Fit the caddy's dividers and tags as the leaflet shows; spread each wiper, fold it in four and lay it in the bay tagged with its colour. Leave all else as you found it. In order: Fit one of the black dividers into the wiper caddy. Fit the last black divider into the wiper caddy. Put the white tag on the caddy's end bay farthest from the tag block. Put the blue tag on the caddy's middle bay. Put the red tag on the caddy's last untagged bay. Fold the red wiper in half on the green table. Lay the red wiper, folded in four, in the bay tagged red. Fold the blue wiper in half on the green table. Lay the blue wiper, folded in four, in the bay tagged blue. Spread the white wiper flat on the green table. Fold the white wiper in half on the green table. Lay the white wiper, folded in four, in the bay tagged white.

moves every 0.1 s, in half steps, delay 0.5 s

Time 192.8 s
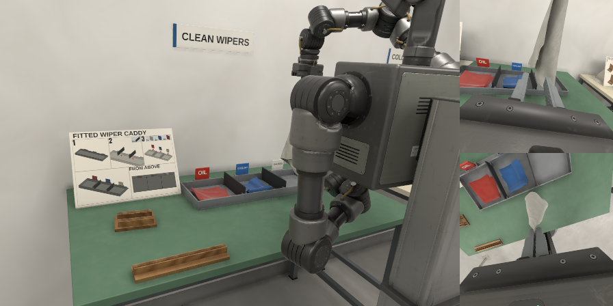C516 R572531559500600500594500534002e633456542 L574588532475504597597501525032e553612427

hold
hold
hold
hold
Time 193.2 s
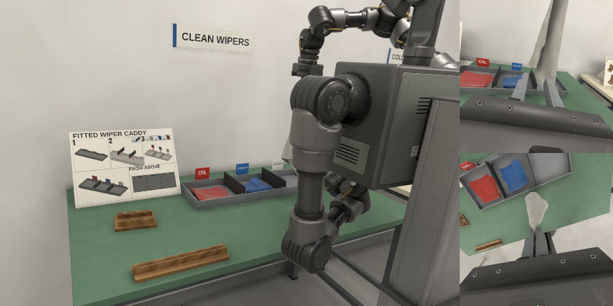C516 R572531559500600500594500534002e633456542 L574588532475504597597501525032e553612427

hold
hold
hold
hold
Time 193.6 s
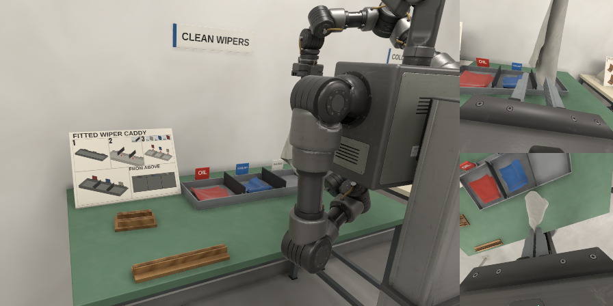C516 R572531559500600500594500534002e633456542 L574588532475504597597501525032e553612427

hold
L497500510502500499497
L494502522
L488502538
L485502548
L484502553
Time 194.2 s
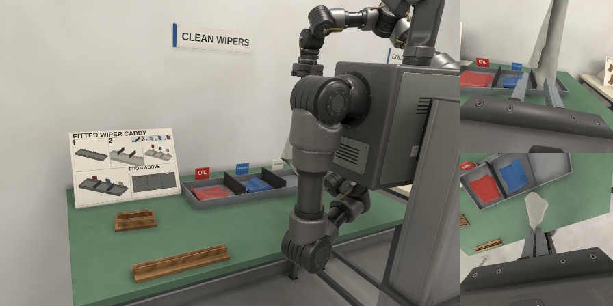C516 R572531559500600500594500534002e633456542 L574588532475504597597501525032e553612427

L486500555
R500498500 L486500555
L485502551
L488502541e485494538
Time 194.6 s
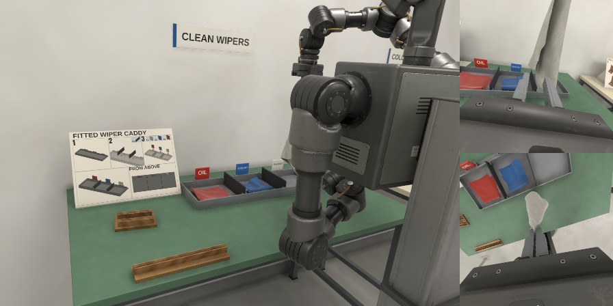C516 R572531559500600500594500534002e633456542 L572588537475503597597500525029e552612430

L491500529
L496500515500500500500
hold
hold
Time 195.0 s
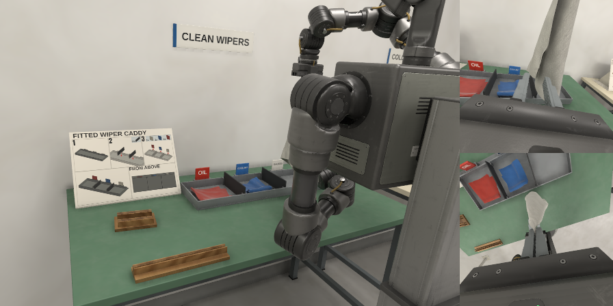C516 R572531559500600500594500534002e633456542 L570588549475503597597500525029e550611439

L502500499500500500471
L500500500
hold
hold
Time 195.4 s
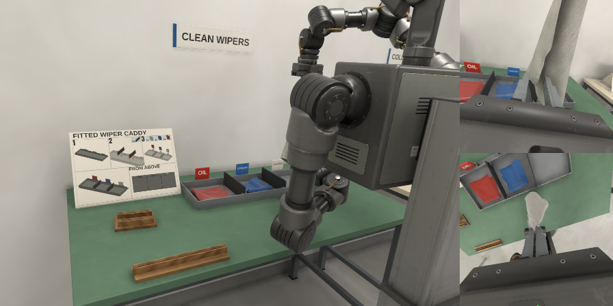C516 R572531560500600500594500534002e633456542 L568589554475503597597500525029e548610445

hold
hold
hold
hold
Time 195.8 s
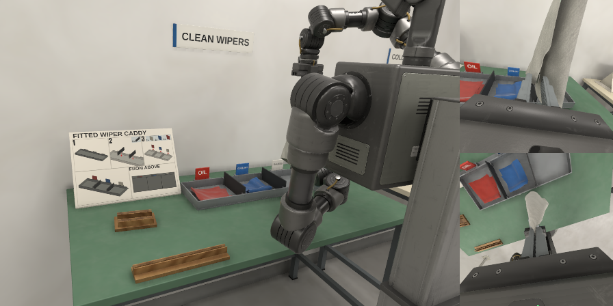C516 R572531559500600500594500534002e633456542 L568589554475503597597500525012e548610445

hold
hold
hold
R502502499500498500500 L499500498497504500500
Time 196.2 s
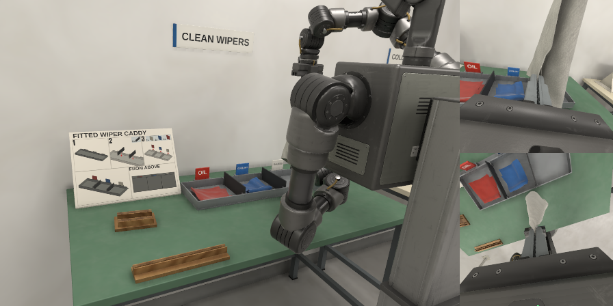C516 R572531559500600500594500534002e633456542 L568589554475503597597500525002e548610445

R504504495500496500500 L497500500493508500500
R509506491500490500500 L494500499487516499500
R512510489499484498500 L492498499484522499500
R515512484497478500500 L489498498480532500500
R519516479497474500500 L488496497480538500500
R524520475497468500500 L486494495483542500500
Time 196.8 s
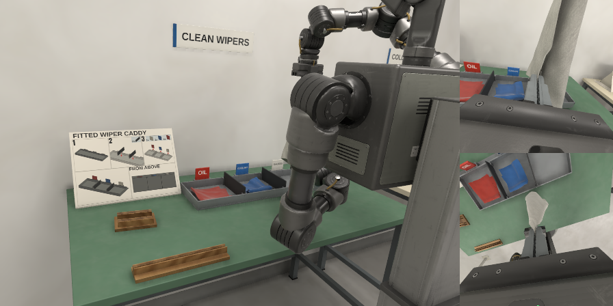C516 R572531559500600500594500535002e633456542 L568589554476504597597500524002e547610445

R527524473496464498500 L488494494487544499500
R528524470494460499500 L487494492489544498500
R529524472496458501500 L487496489492544499500e316378525
R530524470497458500500 L487496489495546496500e346376520
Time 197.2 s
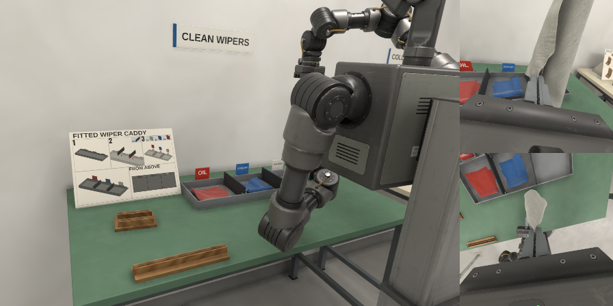C516 R575533557501600500590499544002e636456544 L567588554490514598600501510002e536609446

R532524469496458501500 L489494488498548497500
R532524469496460501500 L488490484500548497500
R532524469496458501500 L488486479502546496500
R532526469494458499500 L489484471502544499500
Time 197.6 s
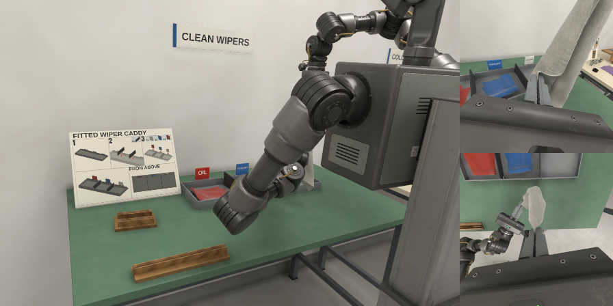C516 R580538552502600497576500565002e641457547 L564587553518523596598501481002e502597450

R530526470496460501500 L489480464499542506500
R530526470496460501500 L492474454491536514500
R530524470496458501500e515504507 L496472444482532526500
R532524469494458502500e515504507 L500470431470524537500
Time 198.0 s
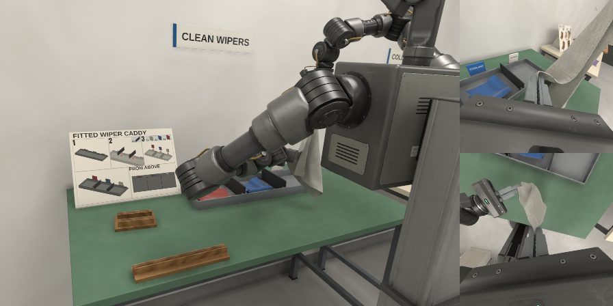C516 R586543546502600496554503584002e646458549 L561585551547524585588500452002e478576452

R532524469494460502500e513506508 L499470424462520547500
R532526469494460502500 L500470421457516553500
R530526470494460502500 L498468422455514557500
R530524470494460502500e506508505 L495468422454514556500e539326615
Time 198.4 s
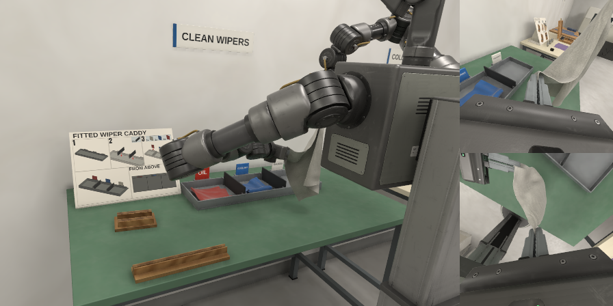C516 R592548539503600494528505596002e650460552 L559581544568527569571501430002e468562451

R530524473495460504500e509510509 L493466419452514557500e560328610
R528520474495464504500 L492464414451516555500e577326592
R524518475495470504500 L493460416452516552500e594322572
R519514481497476502500 L494462423455514547500e594344551
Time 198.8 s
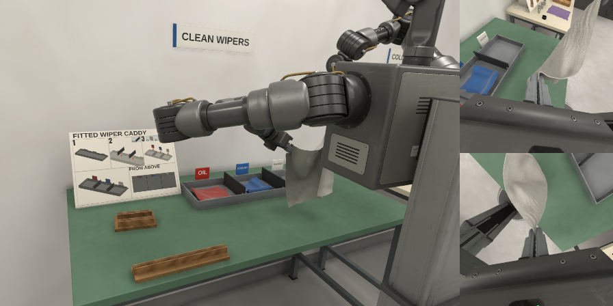C516 R598553533504599491499509600002e653461553 L559575529564560548559503419002e462538462

R514512485498480501500 L495466432459512539500e590374536
R509508489498486501500 L498476450468510528500e571414523
R504506492498492501500 L498484470480506517500e548446512
R500502497 L498492484489504508500e526474506
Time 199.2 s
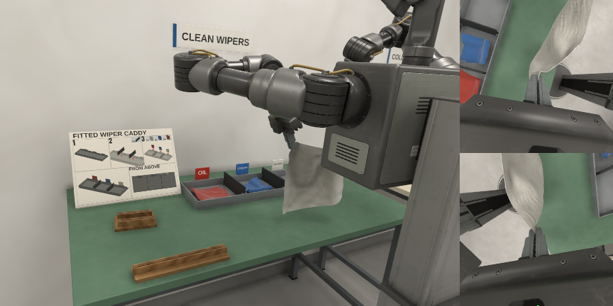C516 R604558527505599489471512595002e655464555 L557568513537591520550498414002e473504482

R500500500500498500500
hold
hold
hold
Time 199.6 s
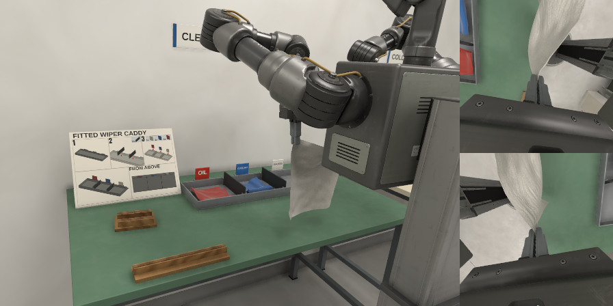C516 R607561524506599488458513590002e655465556 L556562499510599492545488412002e490479489

hold
hold
hold
hold
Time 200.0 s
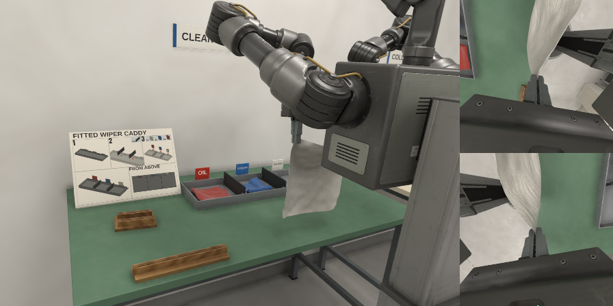C516 R607561524505599487456514589002e655465556 L555561497506599487544486412002e493475490

R499500498
hold
hold
hold
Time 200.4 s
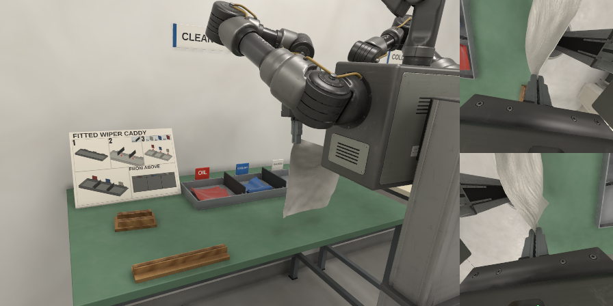C516 R607561524505599488456514589002e655465556 L555561497506599487544486411002e493475490

hold
hold
hold
hold
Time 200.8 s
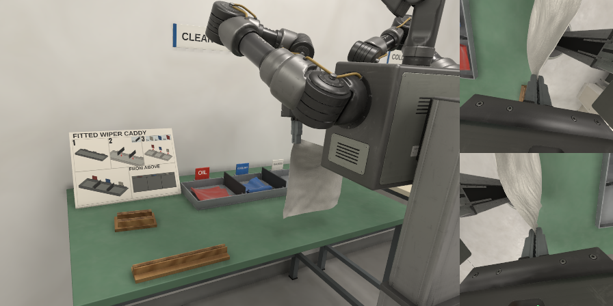C516 R607561523506599488456514589002e655465556 L555561497507599487544486411002e493475490

hold
hold
hold
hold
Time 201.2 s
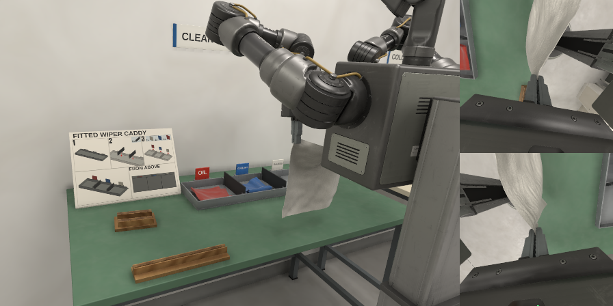C516 R607561523506599488456514589002e655465556 L555561497507599487544486411002e493475490

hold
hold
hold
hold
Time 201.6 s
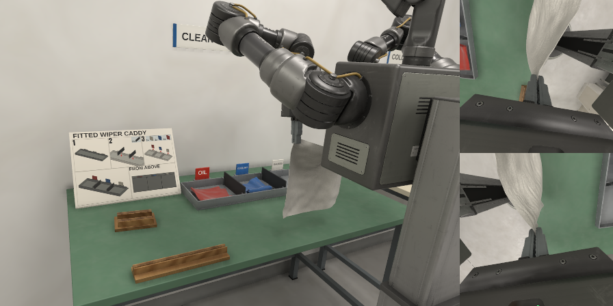C516 R607561523506599488456514589002e655465556 L555561497507599487544486411002e493475490

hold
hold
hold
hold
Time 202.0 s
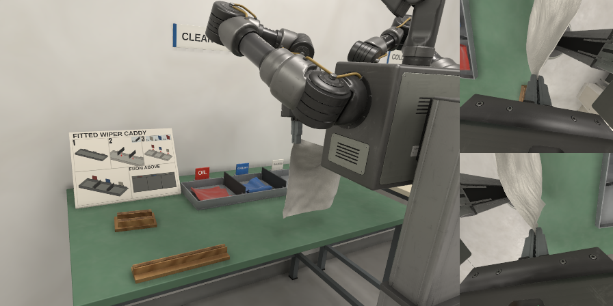C516 R607561523506599488456514589002e655465556 L555561497507599487544486411002e493475490

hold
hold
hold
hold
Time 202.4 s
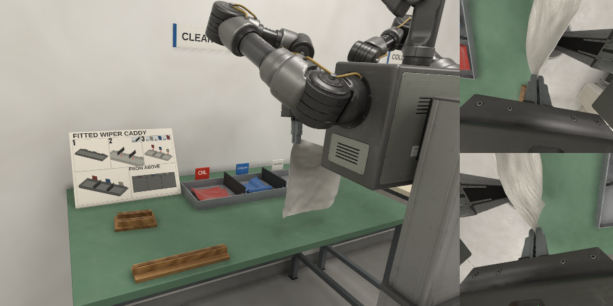C516 R607561523506599488456514589002e655465556 L555561497507599487544486411002e493475490

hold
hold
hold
R504500502 L497500500
